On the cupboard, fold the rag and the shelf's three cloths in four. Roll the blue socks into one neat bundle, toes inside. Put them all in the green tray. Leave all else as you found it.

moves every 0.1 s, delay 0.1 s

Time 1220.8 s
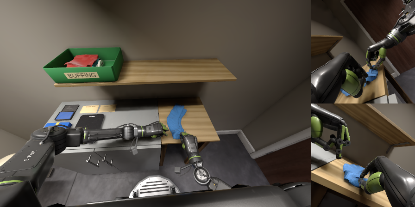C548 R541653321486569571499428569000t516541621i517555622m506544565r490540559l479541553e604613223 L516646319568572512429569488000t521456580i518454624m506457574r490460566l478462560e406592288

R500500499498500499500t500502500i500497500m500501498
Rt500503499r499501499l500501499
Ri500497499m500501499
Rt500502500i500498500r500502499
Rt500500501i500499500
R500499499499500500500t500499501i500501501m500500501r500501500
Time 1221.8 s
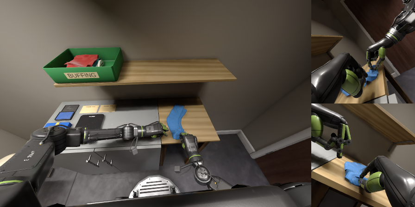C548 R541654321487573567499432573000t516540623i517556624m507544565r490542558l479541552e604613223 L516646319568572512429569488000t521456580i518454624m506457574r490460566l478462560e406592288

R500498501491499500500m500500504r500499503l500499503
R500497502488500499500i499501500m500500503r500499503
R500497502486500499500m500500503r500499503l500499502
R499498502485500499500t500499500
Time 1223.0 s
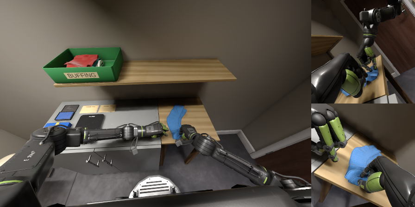C548 R541654323488599508496492600000t515538624i516558625m507543573r490540564l478539558e612607250 L516646319568572512429569488000t521456580i518454624m506457574r490460566l478462560e406592288

R499499502485500500500
R499499502487500500500e496497521
R500499502489500499500
R500499502491500499500
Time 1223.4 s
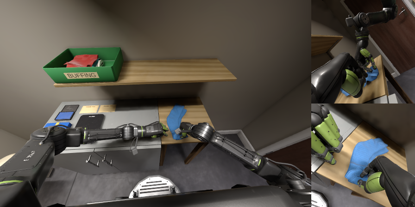C548 R541654323488598485496514599000t515537624i516558625m507543573r490540565l478539558e610606260 L516646319568572512429569488000t521456580i518454624m506457574r490460566l478462560e406592288

R499499500494499500500
R499499500497500500500
R500499500499500500500
hold
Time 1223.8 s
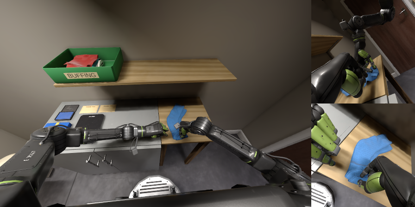C548 R541654323489596475495524597000t515537624i516558625m507543573r490540565l478539558e609606263 L516646319568572512429569488000t521456580i518454624m506457574r490460566l478462560e406592288

R500499499500500500500
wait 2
R499500499
hold
R499500499
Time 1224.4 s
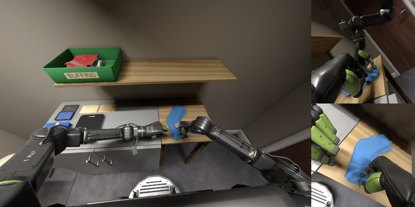C548 R541654323489596475495525597000t515537624i516558625m507543573r490540565l478539558e609606264 L516646319568572512429569488000t521456580i518454624m506457574r490460566l478462560e406592288

R500501499
hold
R500500499i500500501
R499501499
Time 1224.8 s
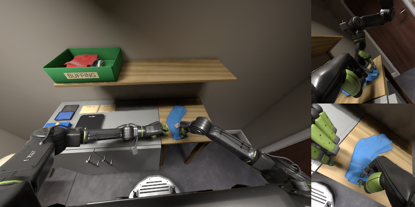C548 R541654323489596475495524597000t515537624i516558625m507543573r490540565l478539558e609606263 L516646319568572512429569488000t521456580i518454624m506457574r490460566l478462560e406592288

hold
R500499499
hold
hold
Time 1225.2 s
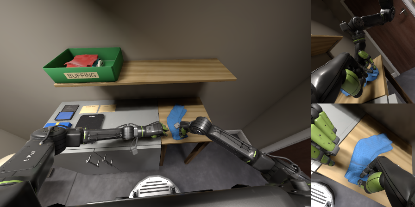C548 R541654323489596475495524597000t515537624i516557625m507543573r490540565l478539558e609606264 L516646319568572512429569488000t521456580i518454624m506457574r490460566l478462560e406592288

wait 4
R499499498i500502500
Rt500496500i499504500m499500501l501500501
R500499497t500493500i499507500r500500501
R500499496t500493500i499507500m500500501
R500499496t500493501i499509501
R500499496t500494501i499510501
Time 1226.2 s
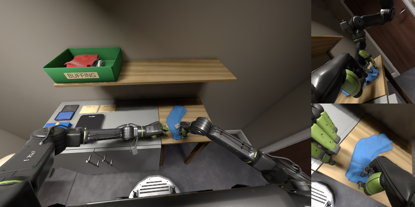C548 R541654322489596475495524597006t515531624i516562625m506543574r490540566l479539559e609606263 L516646319568572512429569488000t521456580i518454624m506457574r490460566l478462560e406592288

R500499496501500501500t500495500i499509500
R500499495t500495500i499510500
R500499495
R500498495501500500500t500496500i500508500
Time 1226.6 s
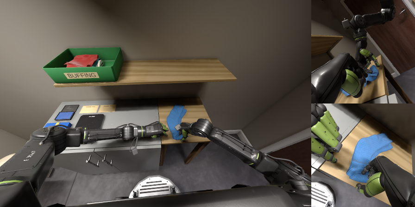C548 R541654321488596476495524597016t515525624i515570625m506543574r490540566l479539559e610606262 L516646319568572512429569488000t521456580i518454624m506457574r490460566l478462560e406592288

R500498495
R500499495501501500500t500496500i500507500
R499499496
R499499496502500501500t500496500i500504500
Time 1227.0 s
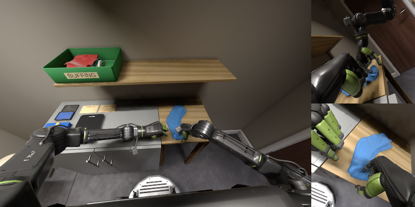C548 R542654319488597477495522597026t515520624i515579625m506543574r490540566l479539559e611605260 L516646319568572512429569488000t521456580i518454624m506457574r490460566l478462560e406592288

R500500496503500501500
R500500495504500500500t500496500i500503500
R499500494506500500500
R499502494509500500500t500497500i500503501
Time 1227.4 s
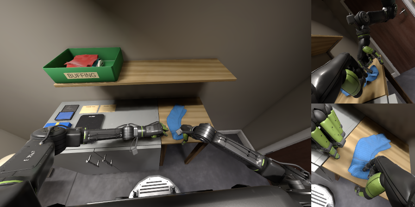C548 R542654318487597482495518598031t515516624i515582625m506543574r490540566l479539559e612605258 L516646319568572512429569488000t521456580i518454624m506457574r490460566l478462560e406592288

R500503494511500500500i500501501
R499503494512500501500t500497500i500502500
R499504494514501501500i500501500
R499504494515501501500t500496500i500502500
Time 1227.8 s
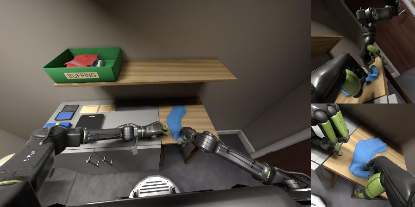C548 R542655316486599497495502600036t515513624i515585626m506543574r490540566l479539559e614605250 L516646319568572512429569488000t521456580i518454624m506457574r490460566l478462560e406592288

R499504494515501501500i500501500
R499505494516501501500t500497500i500502500
R499505495516500501500i500501500
R499505496515500500500t500498500i500501500e494504476
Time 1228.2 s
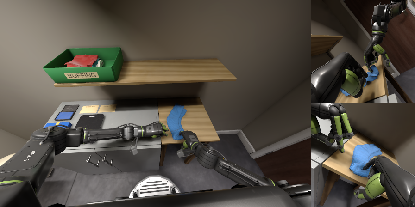C548 R541657315485597520497479598041t515509624i515588625m506543574r490540566l479539559e613607238 L516646319568572512429569488000t521456580i518454624m506457574r490460566l478462560e406592288

R499506497515501500500t500498500
R499506497515501501500t500497500i500501500
R500506496516501501500t500498500
R500507497517501500500t500498500i501501500
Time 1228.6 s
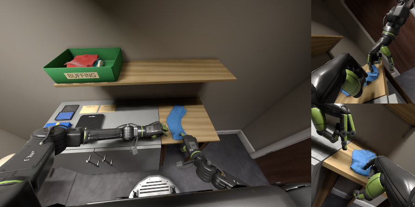C548 R541660315485589542498457590044t515507625i515589625m506543574r490540566l479539559e609609227 L516646319568572512429569488000t521456580i518454624m506457574r490460566l478462560e406592288

R499508497516501500500e480510477
R499508497516501500500t500498500i500501500e484508487
R500507497515501500500e489506495
R499505498513500500500t501500500i500498500e494505502
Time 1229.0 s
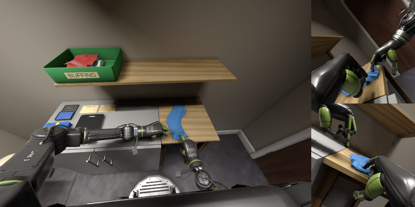C548 R542662315485576563499436577048t515505625i515592625m506543574r490540566l479539559e601613217 L516646319568572512429569488000t521456580i518454624m506457574r490460566l478462560e406592288

R500503499512500500500t500505500i500492501m500500499r500500499
R500502498512500500500t500502500i500494501m499500500r499500500
R500502497512500500500t500503500i500494501
R500502496511500501500t500501500i500496500m500500501r500500501
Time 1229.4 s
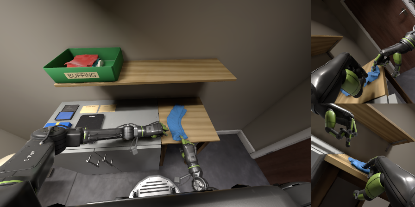C548 R542664315485564575499424565045t515507625i515591625m506543574r490540566l479539559e599615219 L516646319568572512429569488000t521456580i518454624m506457574r490460566l478462560e406592288

R500502496509500501500
R500501497508500500500t500502500
R500500497506500500500i500495500
R500500498504500500500t500502500i500497500m500500499r500500499
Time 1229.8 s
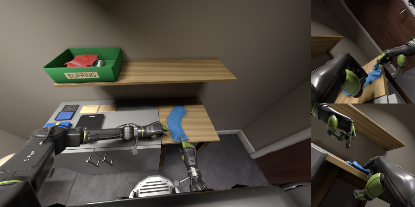C548 R541664313484550585499414551043t515508625i515589625m506543575r490540566l479539559e597617221 L516646319568572512429569488000t521456580i518454624m506457574r490460566l478462560e406592288

Rt500507500i500492500m500500497r500500497l500500498
R500500499t500501500i500498500m500500499r500500499l500499500
Rt500504500i500493500l500500499
Rt500497500i500498500m500500502r500500502l500500501
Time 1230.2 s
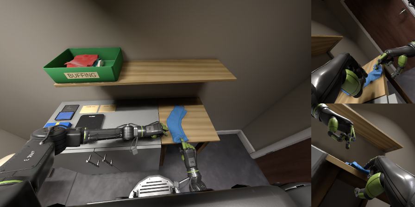C548 R542664313484547587499412547037t515512625i515587625m506543573r490540565l479539559e597618222 L516646319568572512429569488000t521456580i518454624m506457574r490460566l478462560e406592288

Rt500499500i500495500r500500501
R500499498501500500500t500502499i501495500m500501500
R500498497t500502500i500495500m500501500
R501498497501501500500i500494500m500500501
R501498496502501499500t500503500m500499500
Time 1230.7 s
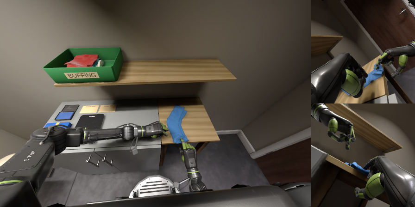C548 R542664312484546587500412547036t515514624i515585625m506544574r490540566l479539559e597618222 L516646319568572512429569488000t521456580i518454624m506457574r490460566l478462560e406592288

R500498496503500499500i500495500
R500497496t500503500i500495500
R500497497502500500500t500503500i501495500
R500498498502500500500t500501500i501497500
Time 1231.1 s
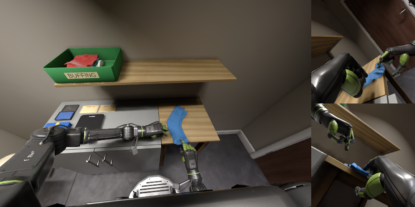C548 R542663311485543589499410544030t515517624i515581625m506543574r490540566l479539559e597618222 L516646319568572512429569488000t521456580i518454624m506457574r490460566l478462560e406592288

R500498499502500500500t501506499i501493499m500500498r500500498l500500499
R500498499503500500500t500503500i500495500m500501500r499500500l501500500
R500498498503500500500t500503500i500495500m500500501r500500501
R500498498502500500500t500502500i500496500r500500501l500500501
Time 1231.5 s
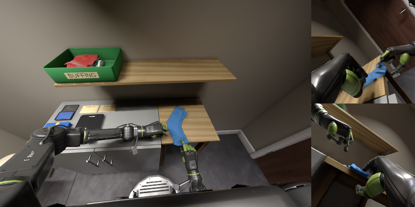C548 R542662311485540591499408540024t515521624i515577625m506544573r490540565l479539559e596618222 L516646319568572512429569488000t521456580i518454624m506457574r490460566l478462560e406592288

R500498498502500500500t500503500i500495500
R500498499503500500500
R500498499503500500500t500503500i500496500
R500497498503500501500t500503500i500495500
